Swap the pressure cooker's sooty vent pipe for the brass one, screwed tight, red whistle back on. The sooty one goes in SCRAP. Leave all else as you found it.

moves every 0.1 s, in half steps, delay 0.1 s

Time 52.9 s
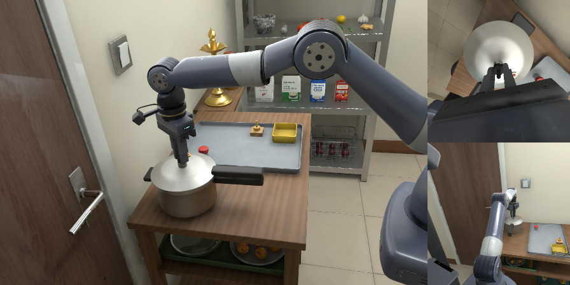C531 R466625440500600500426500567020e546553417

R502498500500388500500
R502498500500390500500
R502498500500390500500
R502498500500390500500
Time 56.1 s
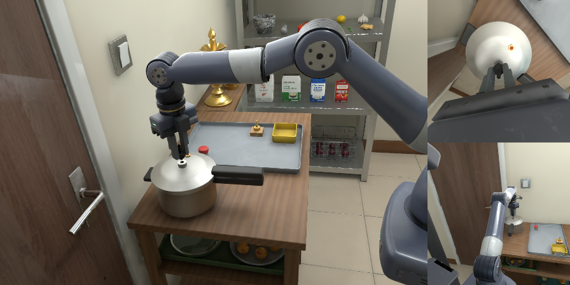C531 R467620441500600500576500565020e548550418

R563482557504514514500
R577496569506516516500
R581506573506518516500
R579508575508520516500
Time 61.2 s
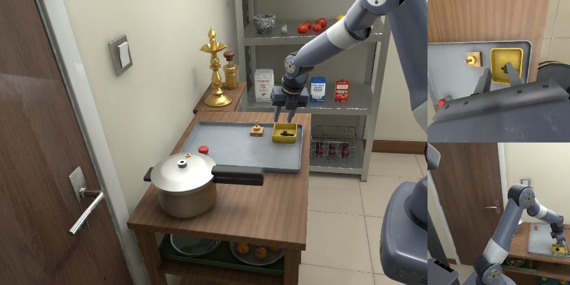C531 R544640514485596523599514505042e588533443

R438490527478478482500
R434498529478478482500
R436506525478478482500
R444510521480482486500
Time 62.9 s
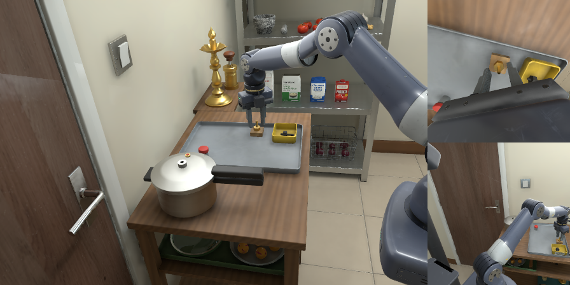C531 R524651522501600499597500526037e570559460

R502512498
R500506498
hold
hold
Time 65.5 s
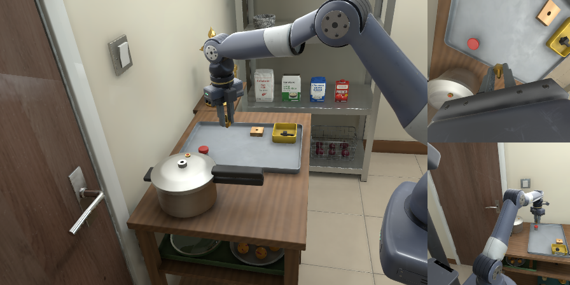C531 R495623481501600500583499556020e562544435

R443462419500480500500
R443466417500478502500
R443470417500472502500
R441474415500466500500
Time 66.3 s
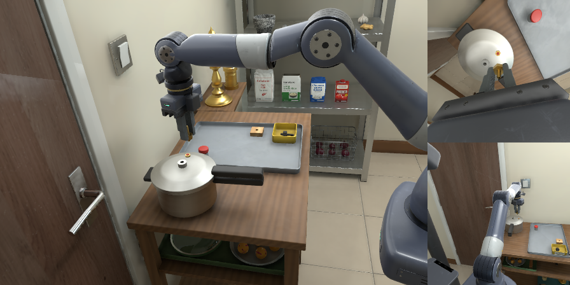C531 R469613445501600500551499586020e549550419

R477512464498484502500
R494518486
R502512500500500500500
hold
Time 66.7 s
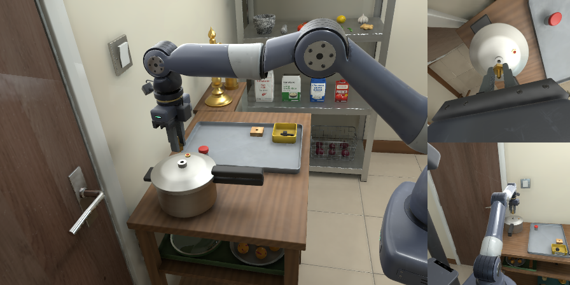C531 R466616440500600500545500589020e546552417

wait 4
R504498502
hold
hold
hold
R504504500
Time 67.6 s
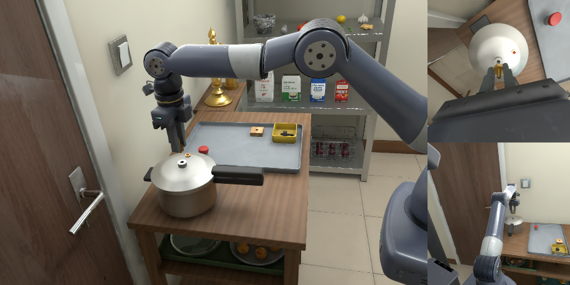C531 R466616441500600500545500589020e546552417

R504512500
R502522500
R502526502
R502522502
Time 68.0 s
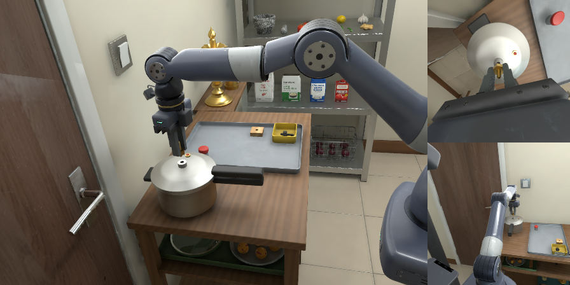C531 R466621441500600500545500589020e546553418

R504514500
R504510500
R502506500
R502506500
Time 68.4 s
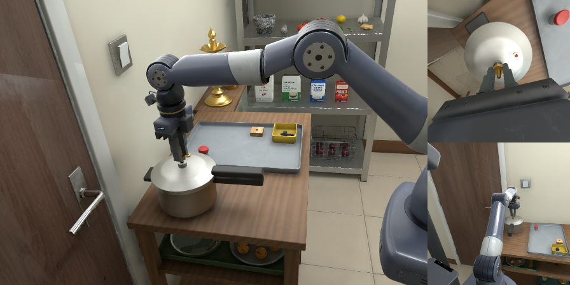C531 R466623441500600500545500589020e546553418

R502506500
hold
hold
R504500504502528500500
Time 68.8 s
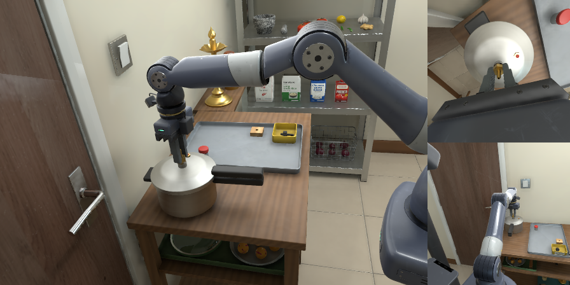C531 R466624440500600499545500589020e546553418

R504500502502558500500
R504500502502582500500
R506500502502602500500
R506500502502610500500
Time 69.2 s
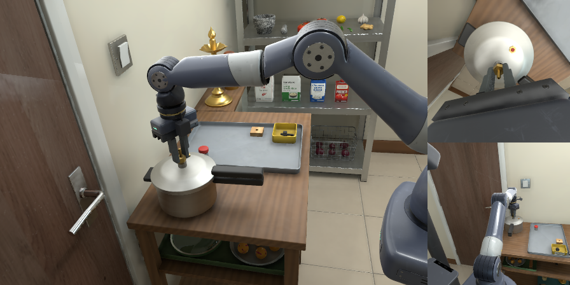C531 R466624440500600499587500549020e546553418

R506500500500610500500
R506500500500610500500
R506500498500612498500
R506500498500610498500
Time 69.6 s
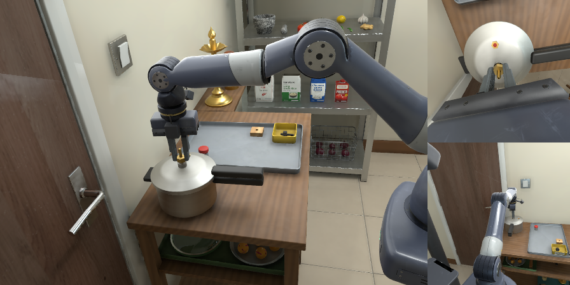C531 R466624440500600500595500469020e546552417

R504500498500612500500
R504500496500610500500
R504500496500612500500
R502500496498612500500
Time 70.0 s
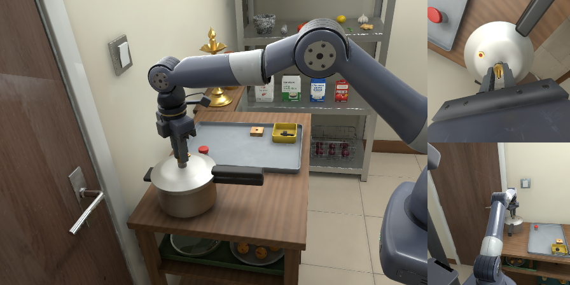C531 R466624440500600500540501408020e547552417

R502500496498610500500
R502500496498610500500
R500500496498610500500
R500500496498612500500
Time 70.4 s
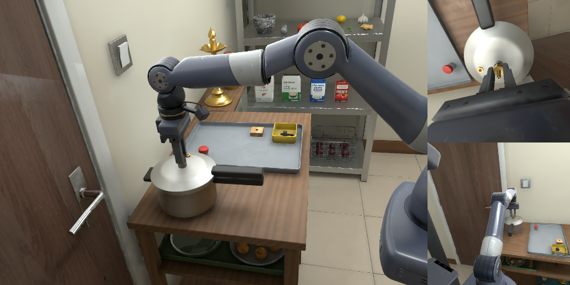C531 R466624440500600500459500409020e546553417

R498500498498612500500
R498500498500612500500
R498500498500610502500
R498500500500610502500
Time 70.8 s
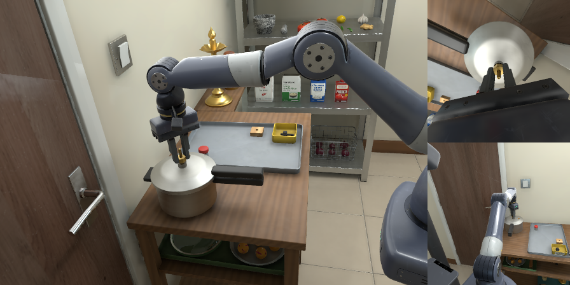C531 R466624440501600500405501469020e546553417

R498500500500610502500
R498500502500612502500
R498500502500612502500
R498500502500610502500
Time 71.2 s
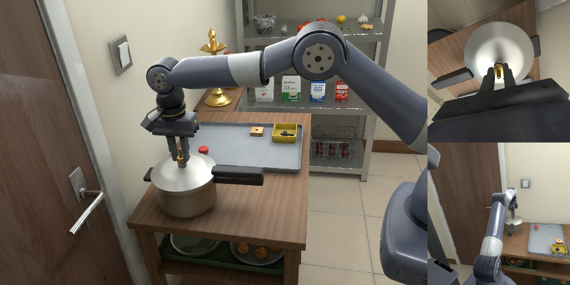C531 R466624440501600500413501550020e546554417

R500500502500612502500
R500500504502610502500
R500500504502606500500
R500500504502590500500
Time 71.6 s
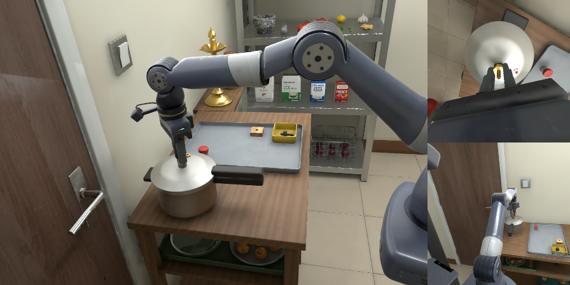C531 R466625440501600500477501597020e546554418

R502500504502570500513
R502500504500540502500
hold
hold
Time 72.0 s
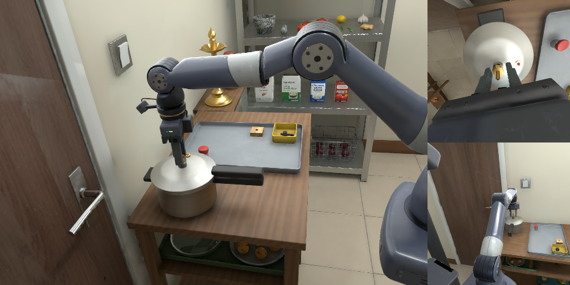C531 R466625441500600499511501599033e546553418

hold
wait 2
R502498500500454500500
R502498500502408500500
R502498500502390500500
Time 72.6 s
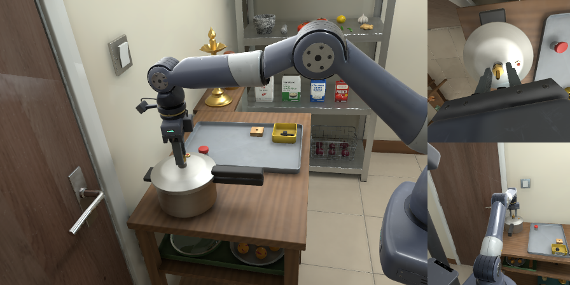C531 R466625441500600500487500599033e546553418

R504498500500390500500
R504498500500388500500
R502498500500390500500
R502498500500388500500
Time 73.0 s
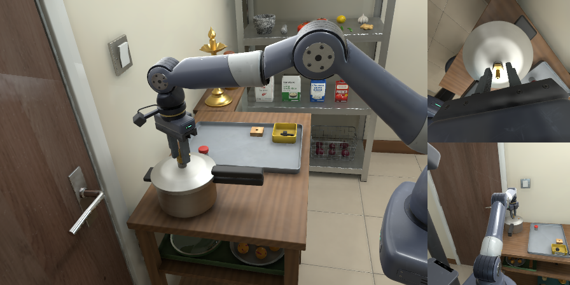C531 R466625441500600500418500558033e546553417

R502498500500388500500
R504498500500388500500
R502498500500388500500
R502498500500390500500
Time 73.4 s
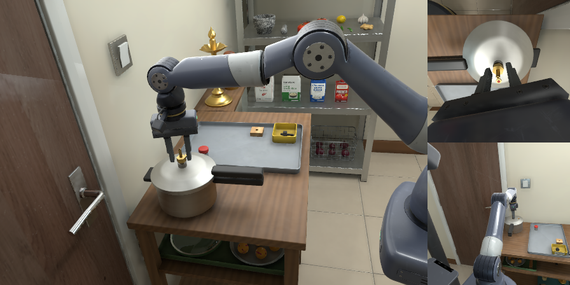C531 R466625440500600500403500477033e546553417

R504498500500390500500
R504498500500390500500
R502498500500388500500
R502498500500388500500
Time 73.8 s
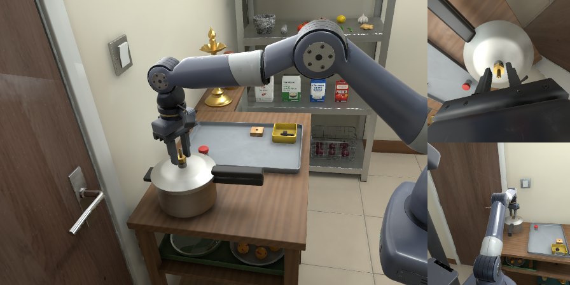C531 R466625440500600500451500413033e546553417

R504498500500388500500
R504498500500390500500
R502498500500388500500
R502498500500388500500
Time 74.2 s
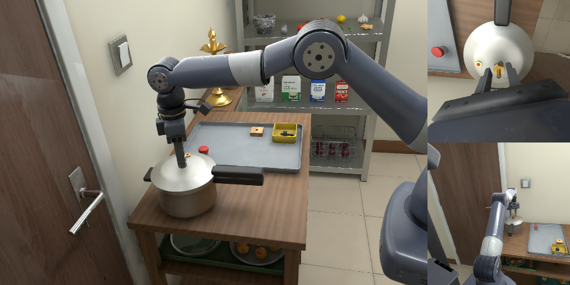C531 R466625440500600500522500402033e546553418

R502498500500388500500
R502498500500390500500
R504498500500390500500
R504498500500392502500
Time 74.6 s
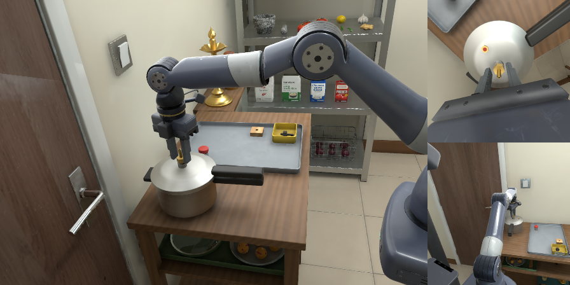C531 R466625440501600500592499460033e546553418

R502498500500396502500
R502498502500412500500
R502498500500432500467
R502498500500460500500
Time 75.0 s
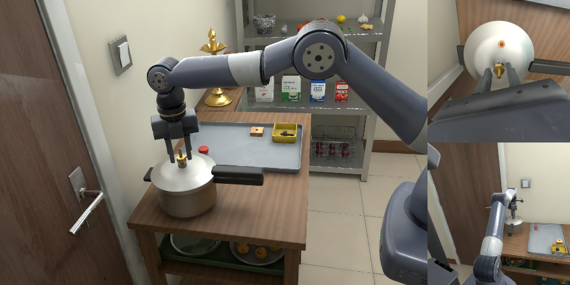C531 R466625440501600500596500529033e546553418

hold
R502498500500498502500
R502498500
hold
